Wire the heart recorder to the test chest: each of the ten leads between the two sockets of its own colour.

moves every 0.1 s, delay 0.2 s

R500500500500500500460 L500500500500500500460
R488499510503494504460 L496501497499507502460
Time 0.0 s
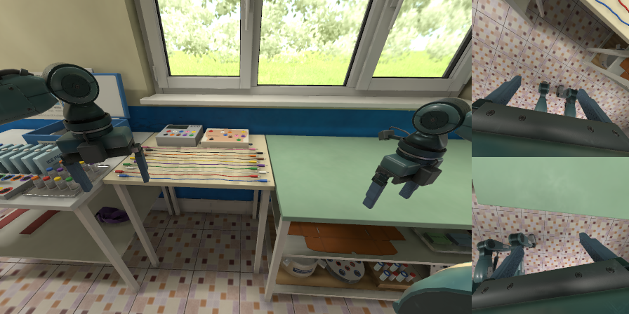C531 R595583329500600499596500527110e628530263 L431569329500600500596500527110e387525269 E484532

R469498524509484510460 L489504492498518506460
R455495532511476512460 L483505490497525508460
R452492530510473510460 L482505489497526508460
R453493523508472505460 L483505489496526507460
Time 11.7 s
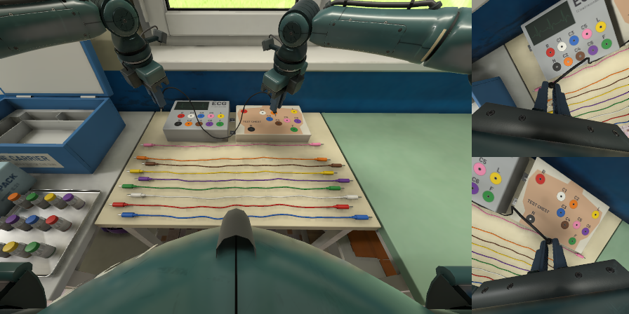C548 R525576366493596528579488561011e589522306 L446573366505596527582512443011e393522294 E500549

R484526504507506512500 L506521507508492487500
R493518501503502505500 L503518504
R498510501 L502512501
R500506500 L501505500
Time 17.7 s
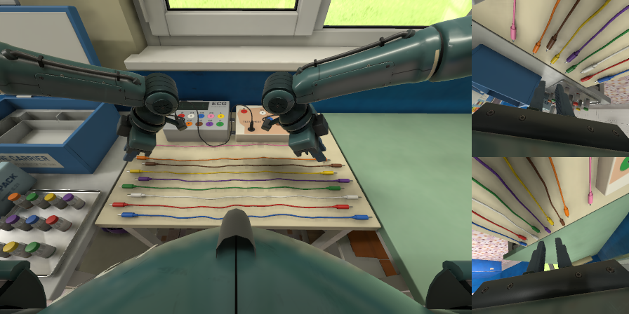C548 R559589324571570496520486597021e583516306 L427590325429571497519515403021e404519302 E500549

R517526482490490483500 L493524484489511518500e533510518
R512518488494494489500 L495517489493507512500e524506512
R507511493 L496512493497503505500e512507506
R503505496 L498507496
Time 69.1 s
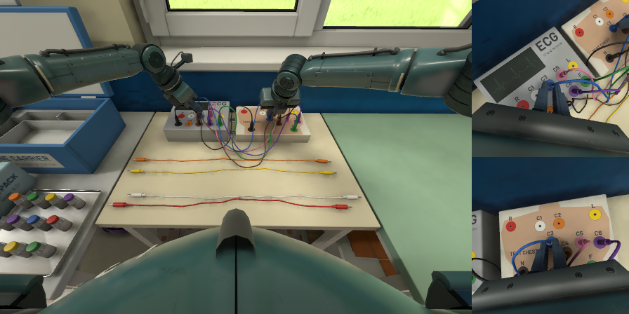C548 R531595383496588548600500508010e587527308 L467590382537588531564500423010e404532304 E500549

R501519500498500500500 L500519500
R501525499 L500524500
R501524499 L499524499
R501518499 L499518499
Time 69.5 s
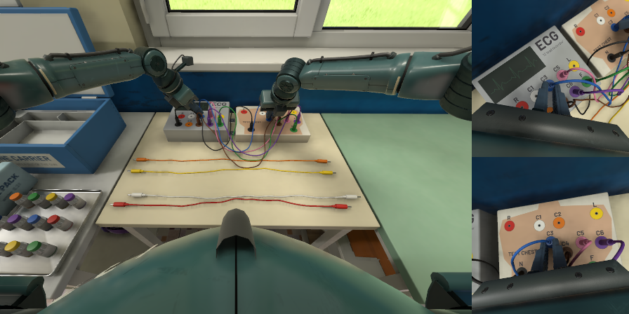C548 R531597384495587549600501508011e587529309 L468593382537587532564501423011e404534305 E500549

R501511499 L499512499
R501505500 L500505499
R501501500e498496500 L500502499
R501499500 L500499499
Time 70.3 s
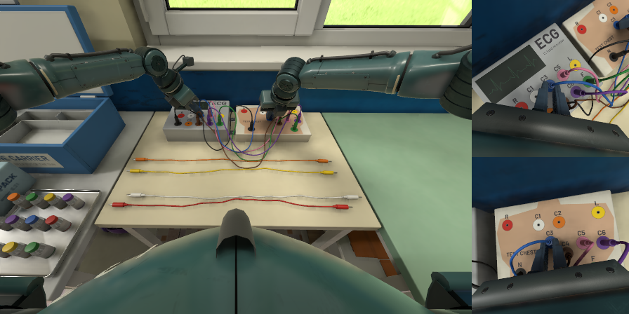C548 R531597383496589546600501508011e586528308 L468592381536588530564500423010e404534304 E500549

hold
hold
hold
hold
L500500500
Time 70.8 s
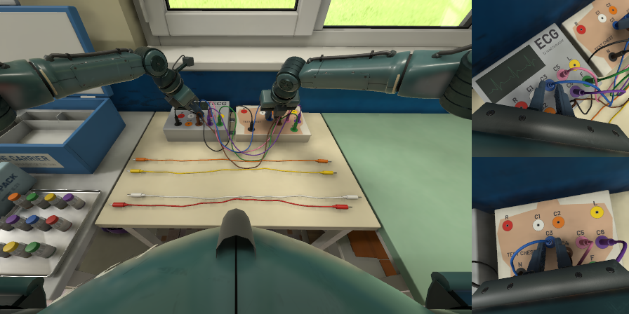C548 R531597383496589546600501507020e586528308 L468592381536588530564500423020e404533304 E500549

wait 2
R501486493 L495488496e496489497
R501471484499499499500 L490475491499501501500e491484493
R502458478495495495500 L485463487498502506500e492480492
R503454475490490490500 L483459485496504511500e498473493
R506455473486487486500 L481459481494506517500
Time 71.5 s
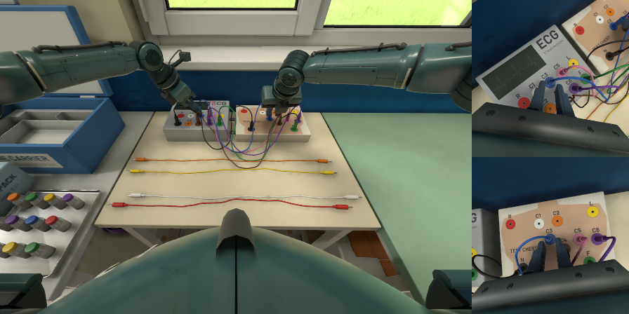C548 R532589379497589545600499509021e589522306 L465585379535589529563501422020e401528302 E500549

R508457469483486484500 L480463474493508521500
R515467464482485483500 L479475466492508522500
R523479461482484483500 L480488460492508522500
R530493459482484483500e507488491 L482498456492508523500e500482492
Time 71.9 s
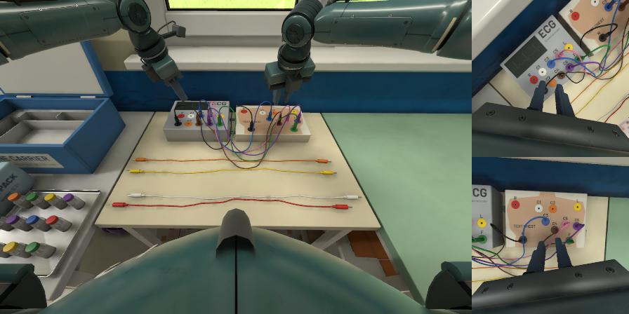C548 R535570367509596527594484528021e587512303 L457569370514597519554509416020e402516299 E500549

R532503460483485483500e508492492 L484506455492508523500e502484494
R533509460483485483500e509496493 L485510455491508523500e503488496
R534511460482485483500 L485512455491508523500e504491498
R532512462482485483500 L486515457492508522500e506493501
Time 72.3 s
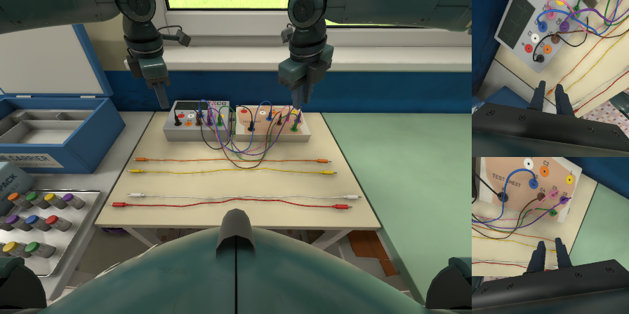C548 R547568350529596507579472554021e591508299 L449568351483598508540515409020e403509296 E500549

R531515462482485483500 L485520458492508523500e509496504
R529520463483485483500 L485524461492508523500
R527525465483485483500 L486528465492508523500
R523529467483486483500 L487531469491507522500
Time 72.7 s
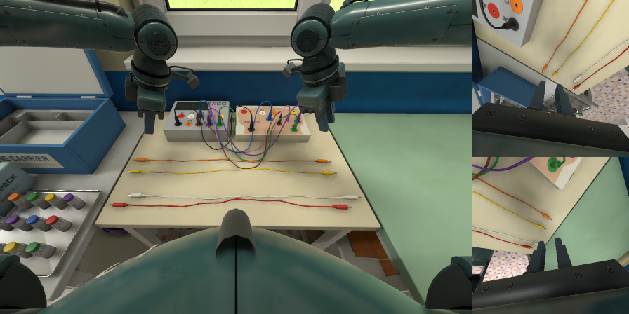C548 R561573334551586493557472577021e595509298 L443575333452588502523515404020e406507298 E500549

R520532469483486483500 L487534471491507522500
R518535470483485484500 L487535471492508522500
R517536470483485484500 L487535472493508521500e532523520
R516533472484486485500 L489530477494506518500
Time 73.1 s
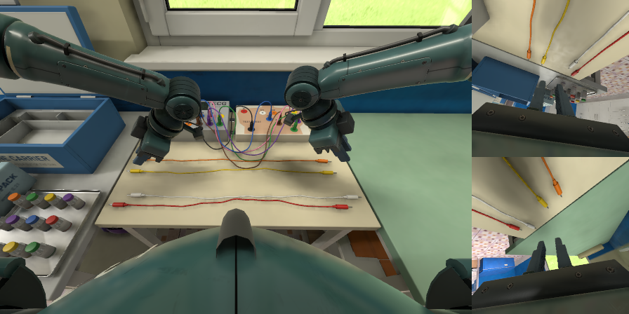C548 R571586319573567487533482593021e592516302 L437589320426567499508508401020e416514306 E500549

R514530475486488487500e482521514 L492523482495505514500
R510521483492493492500e487515509 L495515488497503508500
R505512490497497496500e496509504 L497508493
R502505496 L499504497
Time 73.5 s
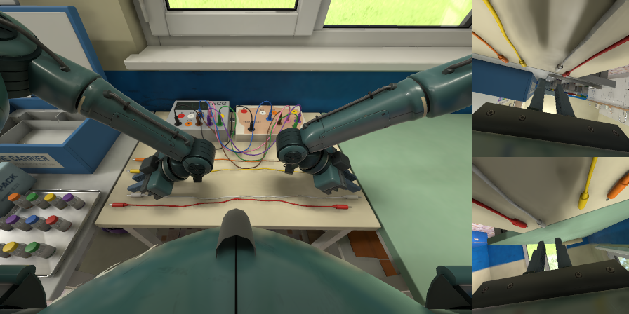C548 R577599308587548490512499599021e586524307 L433600310412547502497500400020e426523311 E500549

R501502498
hold
L500500500
hold
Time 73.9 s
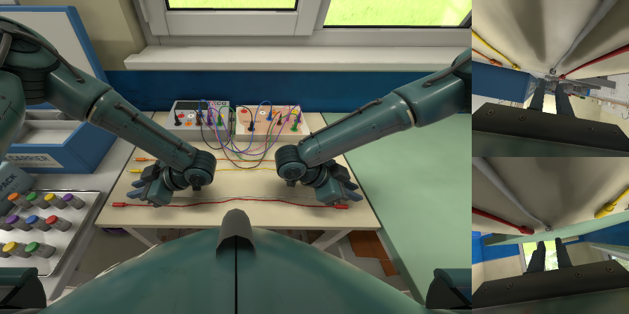C548 R578601306588547491510500599021e586525308 L432602309412547502497500400020e426524311 E500549

hold
R500506502500495500500 L500506501500499500500
R500513504500490500500 L499513503500498500500
R500516503 L499516503
R500515501500497500500 L500515501
R500509500 L501509500
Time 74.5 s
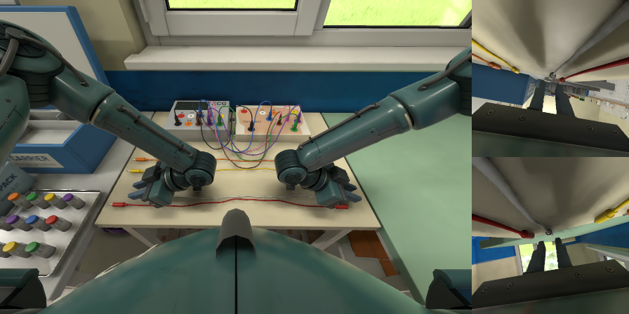C548 R578605307588547498502500600021e584528309 L432605310412547501499500400020e427527312 E500549

R500503500
hold
R500502500500500501480 L500502500500500499480
hold
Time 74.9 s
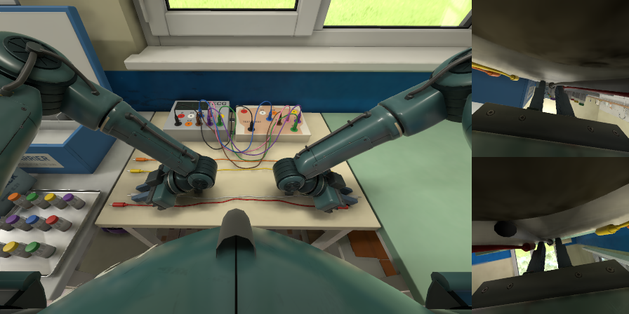C548 R578607308589546499501500600021e584530310 L432608310411546501499500400020e428529313 E500549

hold
hold
hold
hold
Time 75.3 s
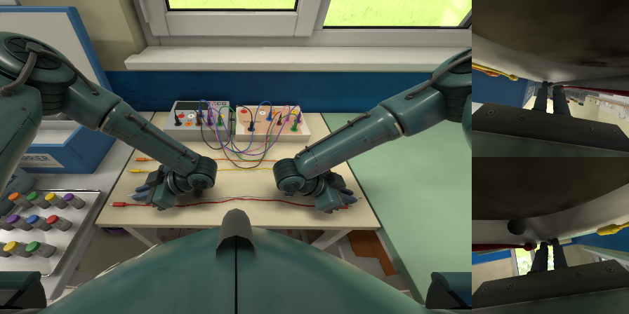C548 R578607307589546499501500600011e584530310 L432608310411546501499500400011e428529313 E500549

R494490511503503505500 L503490509502498495500
R488478521506505509500 L507477518505495490500
R483465529508508513500 L510465523508492485500
R480460533510510516500 L511459527510490482500
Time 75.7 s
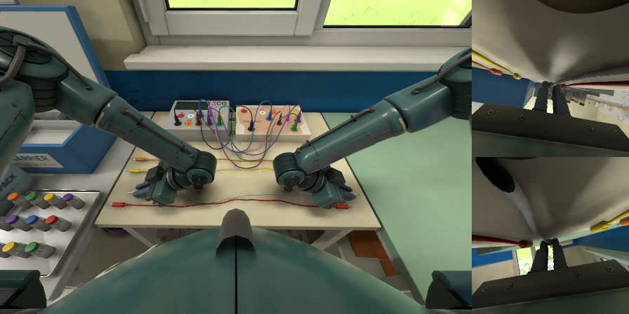C548 R576603311585552498505496600011e586525308 L434603313415553499503503400011e424524311 E500549

R476459540512512519500 L513458534512488480500
R473464544513512519500e504479491 L515461538512488479500e479476482
R470470549513513520500e497485496 L517467542512488479500e485483486
R468477552514513520500e493494501 L517474544512489479500e489492492
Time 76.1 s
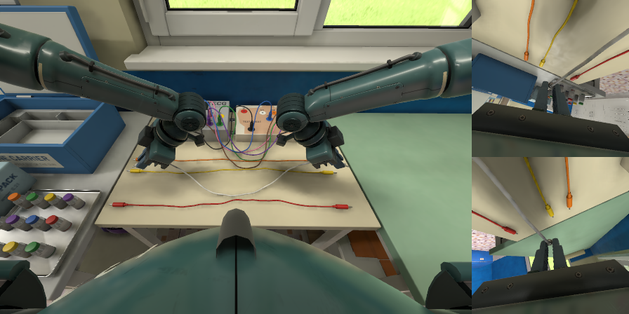C548 R566587328568573495524483596011e590514303 L439586327434575497522516404011e413511303 E500549

R467482554514513521500e491499505 L518478546513489479500e492498495
R467484555514513521500e488502506 L518479547513488478500e495500498
R467485554515513521500e486504507 L517481546512488478500e497502500
R467485555515513522500e485505508 L517481547512488478500
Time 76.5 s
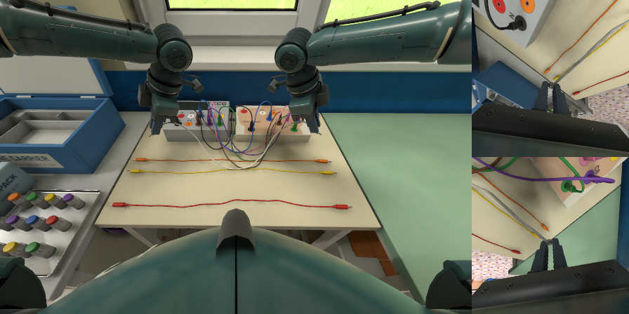C548 R552578351543590500549477584011e586513304 L447576346460592502545522413011e409510301 E500549

R468486554514513521500 L517482546513488479500
R468487553514513521500 L518483545513488479500
R468489552515513521500 L517487544512489479500
R469493551515513522500 L517493544513488479500
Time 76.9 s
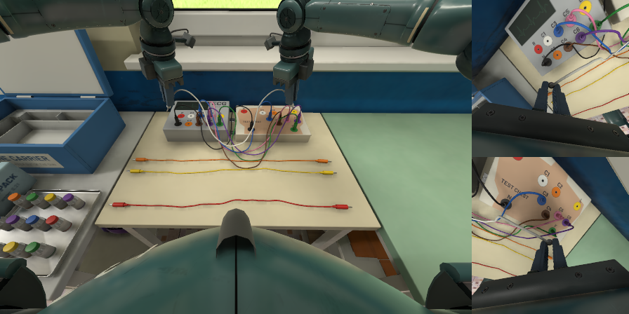C548 R538571374514598514571480568011e578516308 L454568366489598515566518427011e409512302 E500549

R474513544515514521500e493517506 L512514534513488479500e489517501
R481534533514513520500 L506535522512488479500e477523495
R490547518512511517500 L501545510510490482500
R497549507509509514500 L500544503508492486500
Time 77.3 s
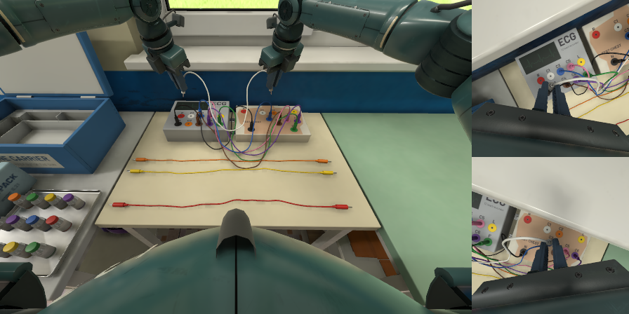C548 R527575392489593534587492549011e575523311 L459572381515593533582507443011e405519302 E500549

R500536500505505508500 L500531499504496492500
R500519499502501503500 L500516499
R499508499 L500506499
L501504500
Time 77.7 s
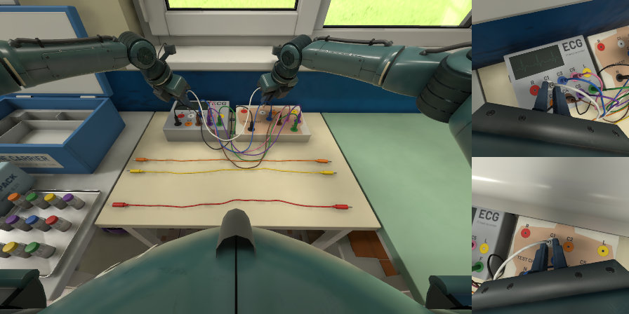C548 R526589394480588544591500541011e582532310 L458585382525588541586500449011e399527300 E500549

hold
R500500500
hold
hold
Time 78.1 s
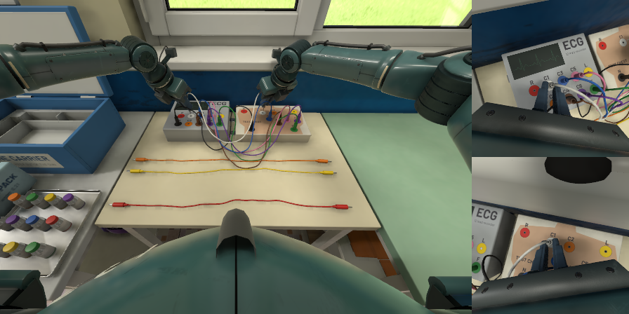C548 R526590394480588544591500541011e582532310 L459586382525588541586500449011e399527300 E500549

R499504499 L500502499
R499506499 L500505498
R499507499 L499506498
R500506499 L499506499
R500508500 L500507500
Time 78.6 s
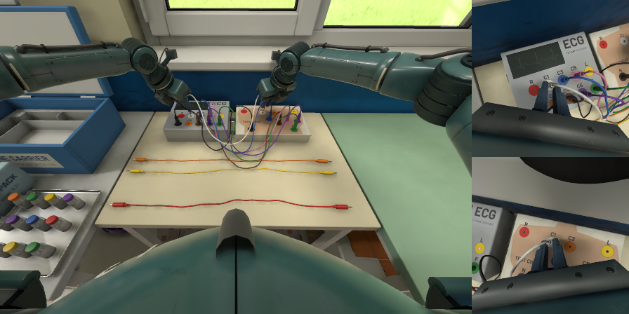C548 R526592393480588543591500541011e582533310 L459588381524588541586500449011e399528300 E500549

R501509500 L500509500
R500506500 L500507500
R500505500
hold
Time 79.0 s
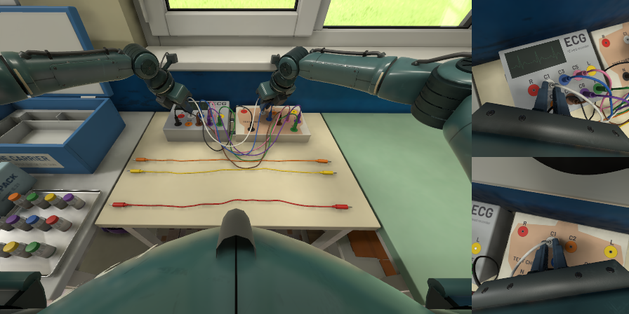C548 R526594393480588544591500541011e582534311 L459590381525588541586500449011e399529301 E500549

hold
R500509500499500500500e498502501 L500508500
R501514500e497503502 L500513500499500501500
R501519500 L500518500
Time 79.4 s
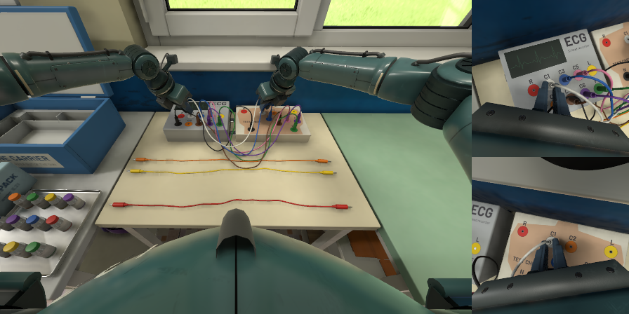C548 R526595393480588544591500541011e582534311 L459591381525588541586500449011e399530301 E500549

R501524499498500500500 L499523499
R501524499 L499522499
R501518498 L499518498
R501512499 L499512498e504500503
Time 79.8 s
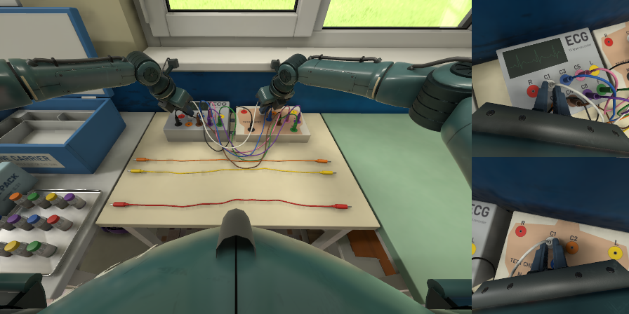C548 R526597394479586546591501541011e582536312 L459593382525586544586501449011e398531302 E500549

R501506499 L499505499e504495502
R501502499 L499502499
R500500499 L499499499
R500499500
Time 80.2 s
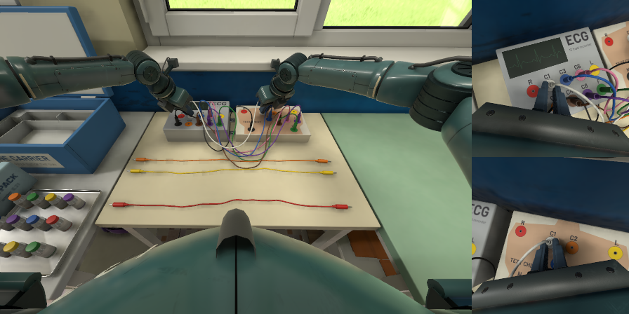C548 R526597393479587544591501541011e582535311 L459593381525588542586500449011e399530301 E500549

hold
hold
hold
R501499499
hold
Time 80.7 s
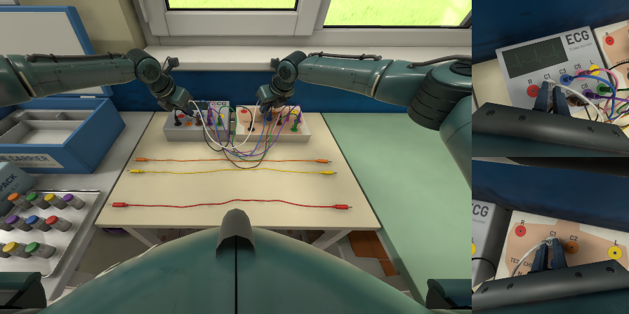C548 R526597393480588543591501541011e581535311 L459593381524588541586500449011e399529301 E500549

hold
R501498499500500500510 L500499499499500500510
hold
R500499499
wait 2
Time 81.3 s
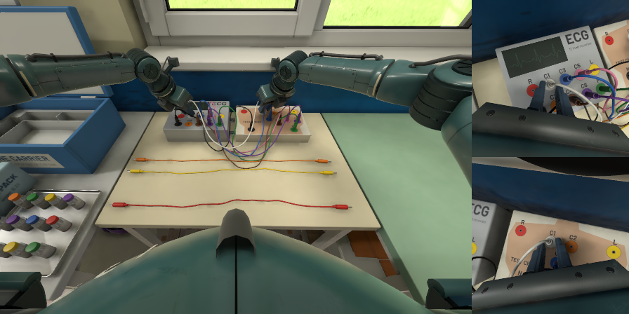C548 R526597393480588543591501541021e582535311 L459592381524588540586500449021e399529301 E500549

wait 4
R500501500
hold
hold
hold
R503486493 L496486493
R507470486499499498500 L492471487500501502500
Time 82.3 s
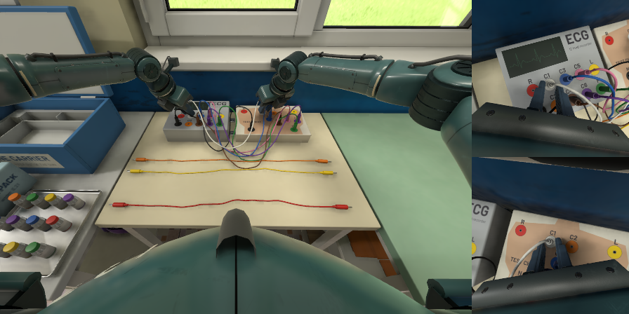C548 R526597393480588543591501541021e582535311 L459592381524588540586500449021e399529301 E500549

R510457480495496493500 L489461482497504507500
R511456478491492487500e497469496 L488461481492508513500
R513456476487489483500e488468498 L485463480489510518500
R515458473485488480500e483470498 L483467477488512521500
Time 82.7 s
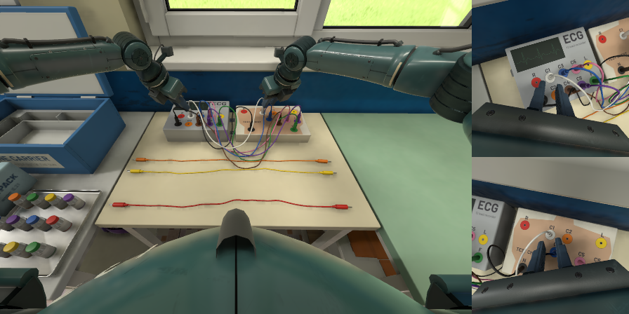C548 R529584387484591538589497545021e585525308 L455580375520591536584504445021e397522298 E500549

R521467469485488479500e487474497 L478476474487512522500
R527477465485487479500 L475485472487512523500
R532490463484487479500 L472494471487512523500e506484497
R534499463484488478500 L471502471487513522500e504488497
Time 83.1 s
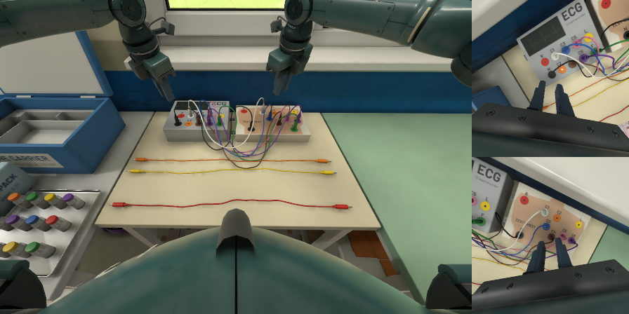C548 R537568375507598518577483562021e581514306 L447567365495598518570516431021e401513297 E500549

R534505463484488478500 L471508472487513522500
R534508463485487479500 L473513474487512522500
R534513464485487479500 L476519476487512523500
R531519467484487479500 L479525479487512523500
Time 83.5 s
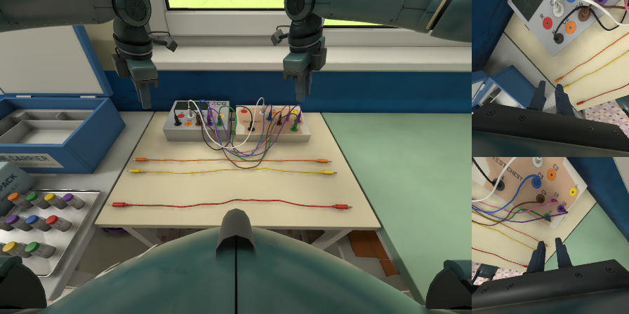C548 R551567359535594500558478579021e584511304 L435568353466594504549522415021e402509296 E500549

R526528473484488479500e496506504 L483531484488512522500
R521536477485488479500 L488535488488512521500
R515542482485487479500 L492538491487512521500e526516520
R510545487485488479500 L494538494488512522500e532520522
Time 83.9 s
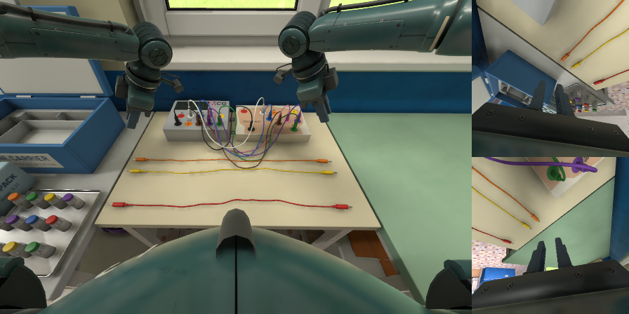C548 R563576346562578491535483592021e584514305 L426580345437578497526517405021e408513302 E500549

R508545489486489480500 L495538495488511521500e532523520
R507540491488490483500 L496535495489510518500
R505528494492493489500 L497525496493507512500
R503516496 L498515497497503505500
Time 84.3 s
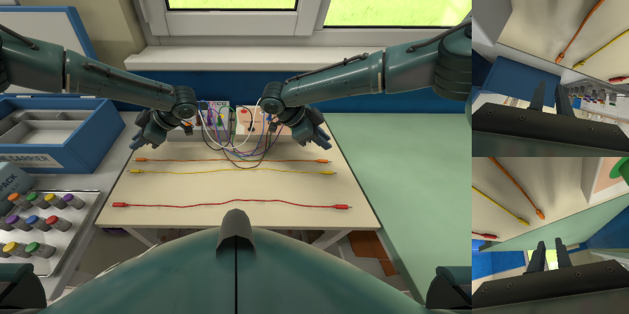C548 R568595340584553490515496599021e573526312 L424596342416554498505504400021e421523310 E500549

R501507498499499499500 L499507499500501501500
R501503499 L500503499
R500501500 L500501500500500500500
hold
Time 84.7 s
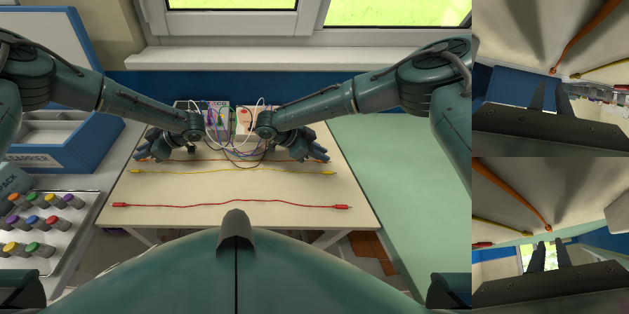C548 R569601339588547491510501600021e572530313 L423602341412547500500500400021e423526311 E500549

hold
hold
R500506501 L500506501
R500513503 L500513502500501500500
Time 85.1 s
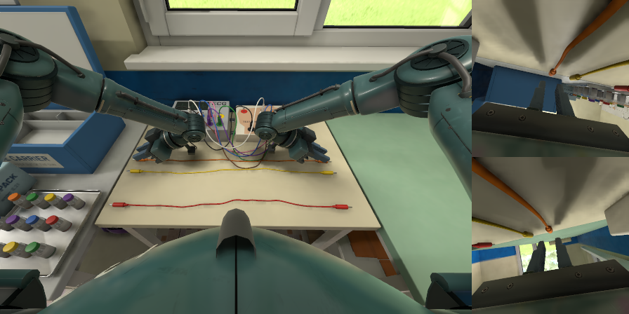C548 R569602339588547491510500600021e572530313 L423602341412547500500500400021e423527311 E500549

R499516502 L500516502
R499514501 L500514501
R500509500 L500508500
hold
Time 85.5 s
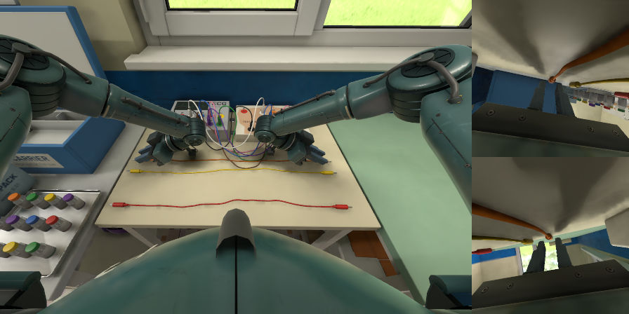C548 R569607339588547491510500599021e570534313 L423607342412547500500500400021e424531312 E500549

L500501501
R500502500500500500479 L500501501500500500479
hold
hold
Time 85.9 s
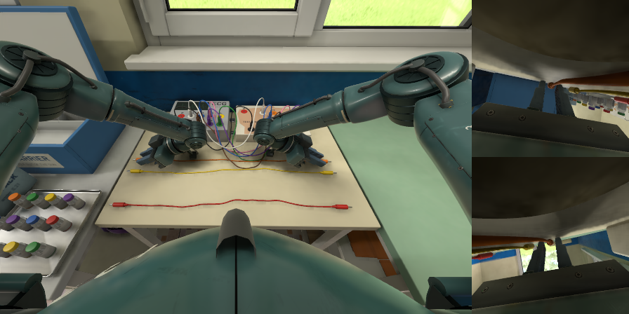C548 R569608340588546491510500599020e570535314 L423608342412547500500500400020e425531312 E500549

hold
L500501500
hold
hold
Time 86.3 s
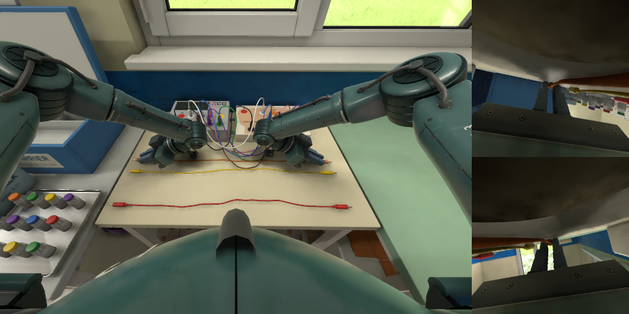C548 R569608339588546491510500599011e570535314 L423608342411546501499500400010e425531312 E500549

R498487506504502506500 L503486503503497494500
R495471511508506511500e515473494 L506471506507493488500
R492455515512510516500e519464491 L509457508511489482500
R489450518514511519500e522465488 L510454509513487479500
R487451524515512521500e519471488 L512453511513486478500
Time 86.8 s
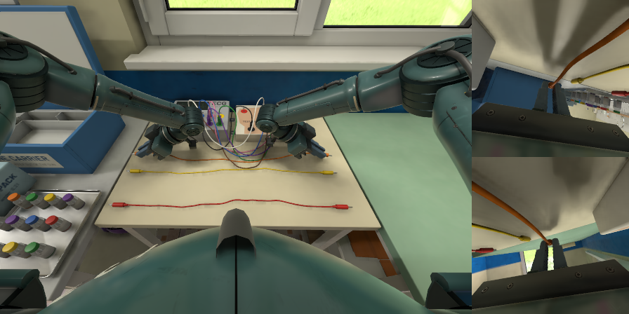C548 R567597343580559489519492598011e575525311 L425598344420560498509509401010e418523309 E500549

R484456529515513521500e511478490 L515456513513486478500
R479467535515513521500 L520463517514487479500
R476476540515513521500 L525469521514487479500e494487492
R474483542516513521500 L529475523514486478500e498491496
